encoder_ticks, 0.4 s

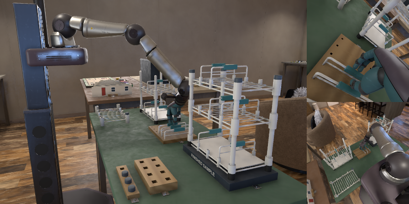R joints 25 98 -4 39 -140 -68 40, 572 -153 75, 0 0 -100, -1 100 0, 25, tips 15 27 124, 23 67 126, 6 67 126, -10 40 66, -21 39 60. Torso joints 887. Base. Camera 83 -1282 481, 31 92 -23, 95 -32 -1
2337,3158,2003,2489,455,1274,2506,25,15,27,124,23,67,126,6,67,126,-10,40,66,-21,39,60,887,0,0,2048

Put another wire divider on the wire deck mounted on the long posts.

2333,3161,2005,2493,460,1283,2509,15,15,32,124,23,62,126,6,61,126,-10,40,65,-21,39,59,887,0,0,2048
